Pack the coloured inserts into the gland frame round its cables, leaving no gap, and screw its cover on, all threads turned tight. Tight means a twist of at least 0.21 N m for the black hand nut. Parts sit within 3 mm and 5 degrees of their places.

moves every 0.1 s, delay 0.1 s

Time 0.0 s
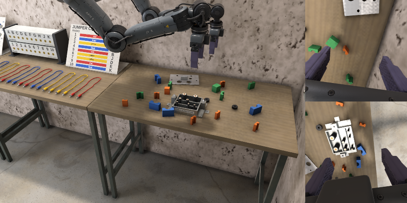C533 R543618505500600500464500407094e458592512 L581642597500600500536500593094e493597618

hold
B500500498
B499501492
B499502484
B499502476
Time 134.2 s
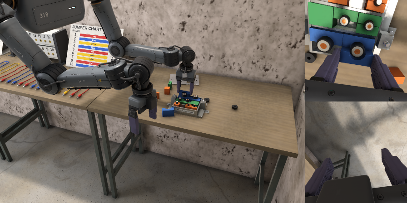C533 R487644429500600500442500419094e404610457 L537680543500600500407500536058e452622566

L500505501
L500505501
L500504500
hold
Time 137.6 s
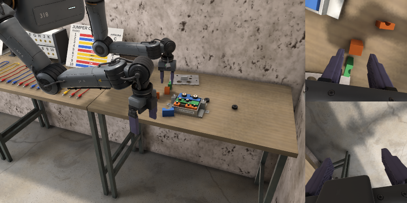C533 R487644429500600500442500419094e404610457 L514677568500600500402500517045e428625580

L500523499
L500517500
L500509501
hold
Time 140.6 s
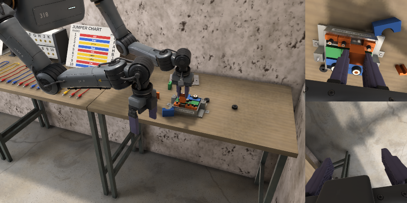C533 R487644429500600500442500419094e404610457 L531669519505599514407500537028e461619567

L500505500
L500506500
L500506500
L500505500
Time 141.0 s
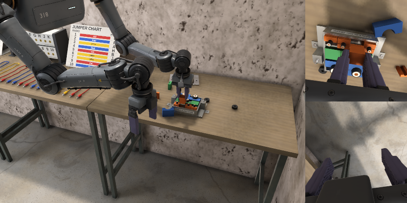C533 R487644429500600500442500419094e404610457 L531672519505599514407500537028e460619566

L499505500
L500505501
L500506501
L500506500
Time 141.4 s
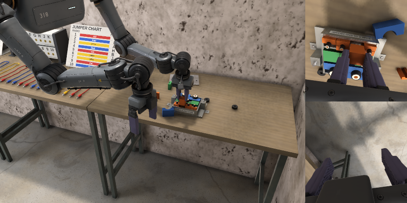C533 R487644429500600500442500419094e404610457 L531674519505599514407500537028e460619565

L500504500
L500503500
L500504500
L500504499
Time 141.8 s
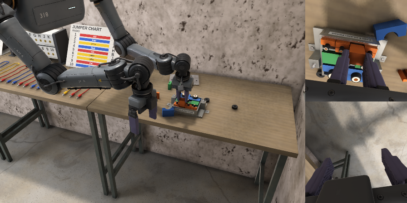C533 R487644429500600500442500419094e404610457 L531676519505599514407500536028e459620565

L500502498
L500500498499500500500
L500500500495500501500
L500501501491500503500
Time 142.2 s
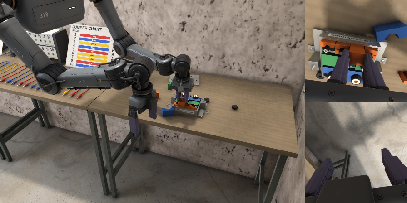C533 R487644429500600500442500419094e404610457 L531677518505599513407500536028e459620564

L500502502491500503500
L500502502492500502500
L500503501
L500505500499500501500
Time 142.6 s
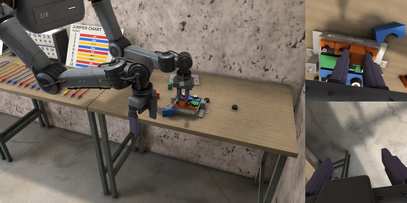C533 R487644429500600500442500419094e404610457 L532678519500600500407500536028e453621560

L500506500
L501505500
L500506500
L500506500
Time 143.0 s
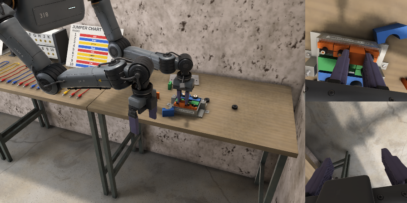C533 R487644429500600500442500419094e404610457 L532680520500600500407500536028e453621558

L500505500
L500504500
hold
hold
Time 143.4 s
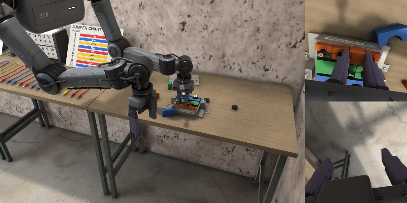C533 R487644429500600500442500419094e404610457 L532682519500600500407500536028e452621558

hold
L500500500500500500510
hold
L500497501
L500489501
L500487500
L500486500
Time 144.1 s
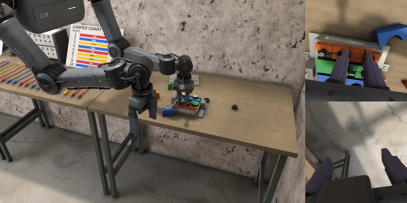C533 R487644429500600500442500419094e404610457 L532682519500600500407500536030e452621558

hold
hold
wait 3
L500484500500500500490
L500483500500500500490
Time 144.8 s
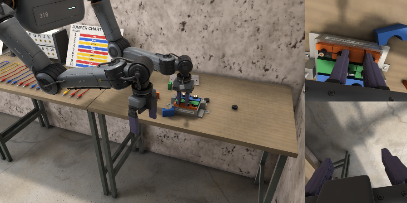C533 R487643429500600500442500419094e404610457 L532682519500600500407500536030e452621558

L500482500500500501490
hold
hold
L500497502500500501510
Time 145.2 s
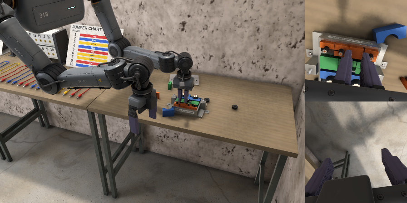C533 R487643429500600500442500419094e404610457 L532677519500600500407500536020e453621559

hold
hold
hold
hold
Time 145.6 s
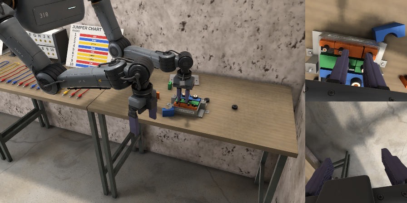C533 R487644429500600500442500419094e404610457 L532677520499600500407500536030e453621559

hold
L490500510500497499516
L478500521500495499500
L468501530501493500500
L465500533500492500500
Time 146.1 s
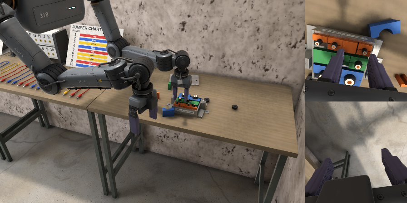C533 R488644429500600500442500419094e404610457 L527677524500600500406500533046e448623564

L463500535500492500500
L463500536500492501500
L463500535500492501500
L464500534501492500500
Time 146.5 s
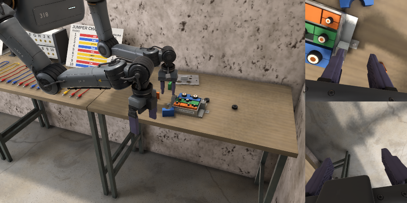C533 R487644429500600500442500419094e404610457 L512677541500600500402500521046e433625578

L470501528501493500500
L479500521500495500500
L489500510500497500500
hold
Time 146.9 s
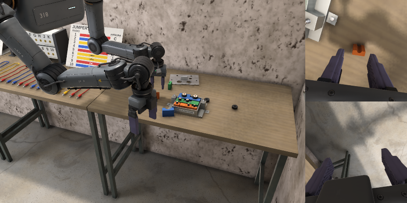C533 R487644429500600500442500419094e404610458 L499677554501600500401501511046e419624586

L501500500
hold
L500502501
L500512501500501501500
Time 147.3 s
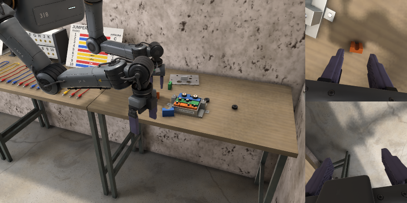C533 R487644429500600500442500419094e404610457 L499677555501600500400501509046e418624586

L501521500
L500521499
L499517500
L500509500
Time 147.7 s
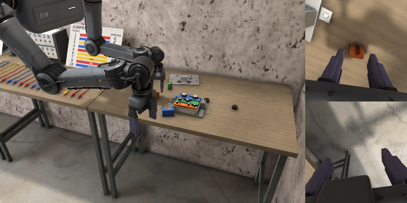C533 R487644429500600500442500419094e404610457 L499685555500600500401500510046e416624580

hold
hold
hold
L500500500500500500460
L500500500500500500460
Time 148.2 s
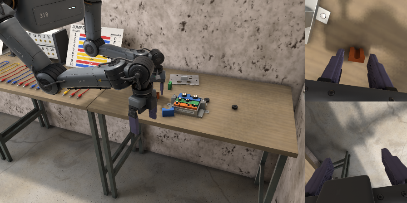C533 R487644429500600500442500419094e404610457 L499687555500600500401500510046e416625578

L500500500500500500460
L500500500500500500460
hold
hold
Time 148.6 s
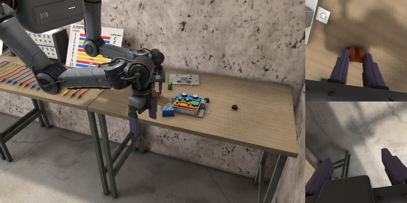C533 R487644429500600500442500419094e404610457 L499687555500600500401500510028e416625578

L500497500
L504482498
L509467494500501500500
L521465486500502500500
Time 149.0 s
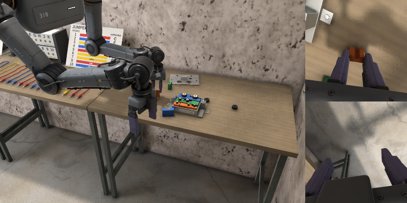C533 R487644429500600500442500419094e404610457 L500682554500600500401500510028e417625581

L532470477500504501500
L534478474500505501500
L532485477499506500500
L534494475499507500500
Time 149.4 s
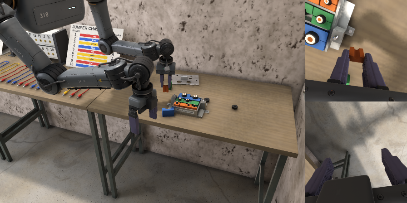C533 R488643429500600500442500419094e404610457 L513670544499600501401499517028e435625584

L539499471500507500500
L542499469500506499500
L542499470499506499500
L541500470499507499500
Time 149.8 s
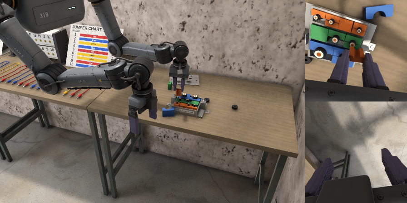C533 R487644429500600500442500419094e404610457 L529669530499600500404499527028e450623571

L540500471500507499500
L533501476500506499500
L524503482500504500500
L512503491
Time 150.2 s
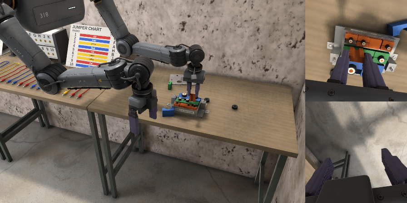C533 R488643429500600500442500419094e404610457 L544669518499600500407499536028e464616556

L504501498
hold
hold
hold
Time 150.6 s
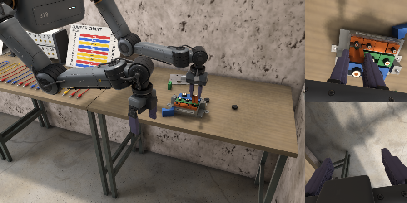C533 R487644429500600500442500419094e404610457 L546670516499600500407499537028e466614553

L500502500
L500505500
L500506499
L500505499
L500505500
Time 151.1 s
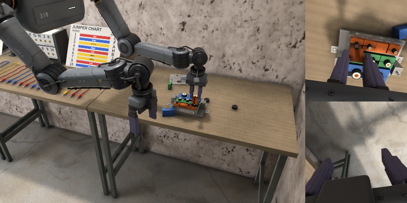C533 R487644429500600500442500419094e404610457 L546672516499600500407499537028e466614552

L500506500500500499500
L500505500
L499505499
L499504498
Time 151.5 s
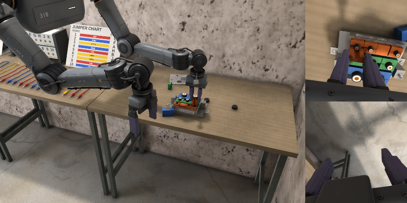C533 R487644429500600500442500419094e404610457 L546674516500600500407500537028e466614552

L499504497
L500504498
L499505499
L499506499
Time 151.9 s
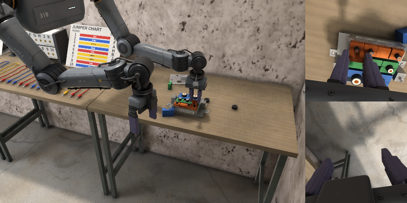C533 R487644429500600500442500419094e404610457 L546676515500600501407500537028e465614551

L499506500
L500506500
L500506500
L500505500
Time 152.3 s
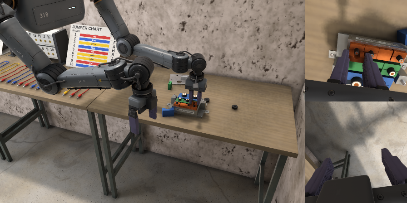C533 R487644429500600500442500419094e404610457 L546678515500600500407500537028e465614550

L500505500
L500506500
L500506500
L500505500
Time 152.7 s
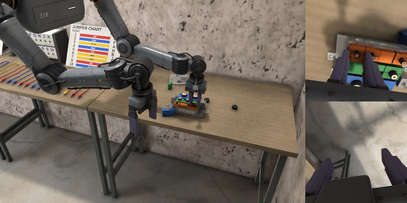C533 R487644429500600500442500419094e404610457 L546681515500600500407500537028e465614549

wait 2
L500500500500500500510
L499500500500500500504
hold
L500496500
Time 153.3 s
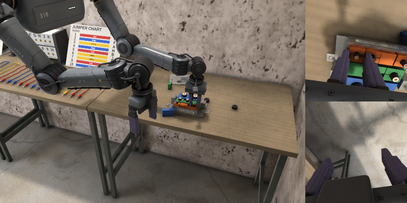C533 R487644429500600500442500419094e404610457 L546682515500600500407500537028e465614549

L500488500
L496486501
L499494502500500501500
hold
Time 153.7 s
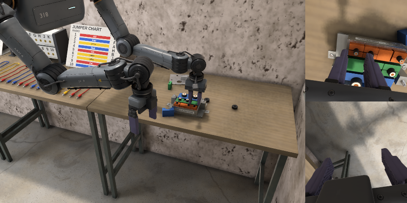C533 R487644429500600500442500419094e404610457 L546678516501600500407500537032e465614550

hold
hold
hold
L494498513500509500523
L487496527500518500500
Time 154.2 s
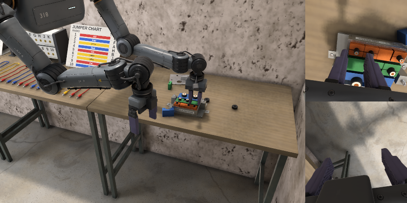C533 R487644429500600500442500419094e404610457 L546678516500600500408500538032e465614550

L481498540500524500500
L479500545500529500500
L477501547500531500500
L477500547500531501500
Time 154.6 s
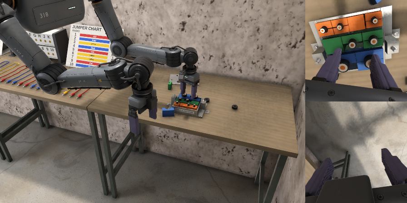C533 R487644429500600500442500419094e404610457 L538677534501600500430500571055e455621562

L478500547500530501500
L478500547500530500500
L477501547500531500500
L478501547500531500500
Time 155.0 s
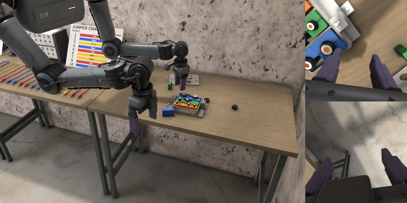C533 R487644429500600500442500419094e404610457 L529677556500600500470500595055e441625570

L478500547501531500500
L478500545501530500500
L482500537500525501500
L487500527500518501500
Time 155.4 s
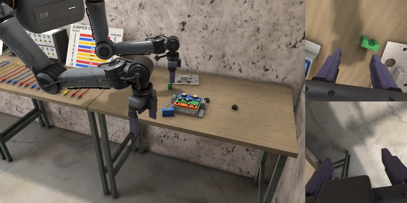C533 R487644429500600500442500419094e404610457 L521677577500600500516500599055e431626571

L494500514500510500500
hold
hold
L501500500
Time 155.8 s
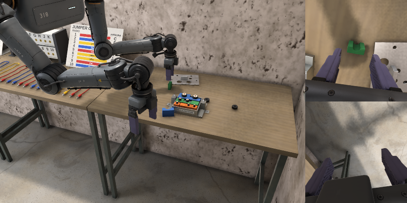C533 R487644429500600500442500419094e404610457 L519677582500600499529501596055e429626569

L500502500
L500512500
L501522500
L501522500
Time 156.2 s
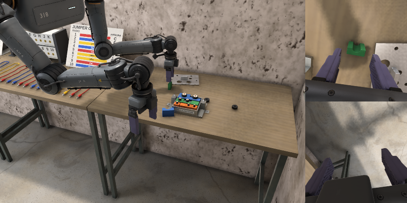C533 R487644429500600500442500419094e404610457 L519681582500600500529500596055e429626570

L500516500
L500509499
hold
L500500500
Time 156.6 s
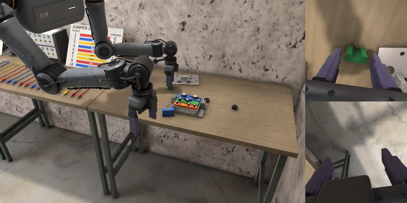C533 R487644429500600500442500419094e404610457 L519687582500600500529500596055e430626572

hold
L499500500501501500460
L500500500501501500460
L500500500500500500460
hold
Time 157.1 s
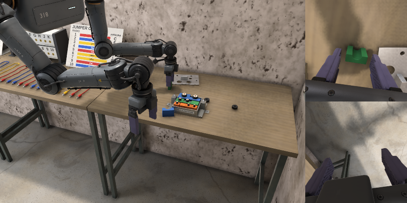C533 R487644429500600500442500419094e404610457 L519687582500600501529499596055e429626572

L500500500500500500460
L500500500500500500490
L500497500500500500490
L502482496500500500490
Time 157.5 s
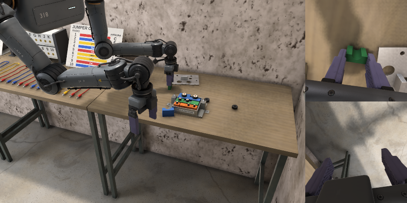C533 R487644429500600500442500419094e404610457 L519687582500600500529500596038e429626572

L505468490500498500500
L511465476500491500500
L517469463500483500500
L520478456500476500500e519499498
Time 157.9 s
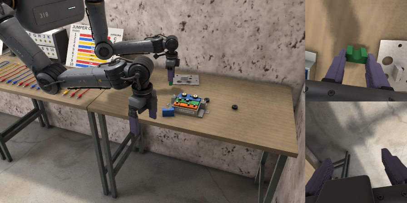C533 R487644429500600500442500419094e404610457 L521676577500600500523500597038e431626570

L520486456500471500500e521498498
L518493461499469500500e520498500
L515498467499469500500
L513501470500469500500
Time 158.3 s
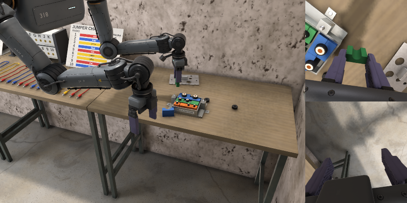C533 R487644429500600500442500419094e404610457 L528669558500600501481499598038e439625570

L513500470500469500500
L514500471500469499500
L514500471500469499500
L513500471499469500500
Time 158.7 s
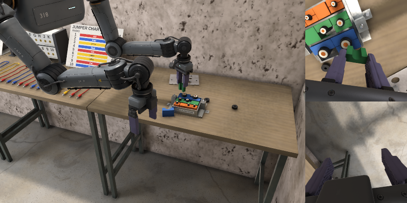C533 R487644429500600500442500419094e404610457 L534669544500600501438499579038e448623569

L513500471499470500500
L511501476500475500500
L507503483500482500500
L503503491500490500500
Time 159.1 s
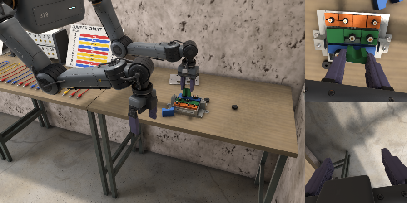C533 R487644429500600500442500419094e404610457 L539669531500600500410500544038e456621564

L501501497
hold
hold
hold
